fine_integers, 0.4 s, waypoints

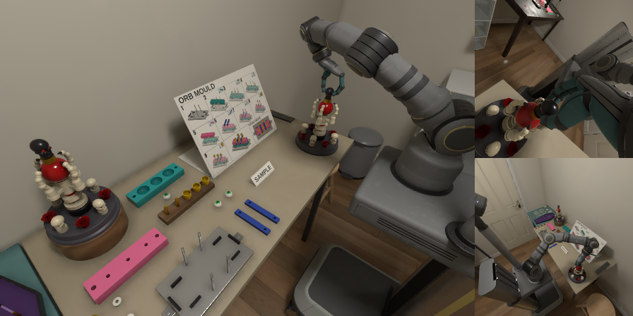R 412 -152 1035, -1 1 -100, -100 0 1, 27, tips 11 18 104, 20 57 105, 6 58 105. Base. Camera 139 694 1400, 49 -59 -64, -76 -64 0
41232,-15235,103489,-22240,22188,122,2693,1070,1826,10441,1998,5747,10503,556,5812,10478,0,0,0

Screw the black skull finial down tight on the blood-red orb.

41261,-15119,103588,-26537,16767,19,4203,1275,1220,10445,1998,6547,10502,556,6612,10478,2,4,0
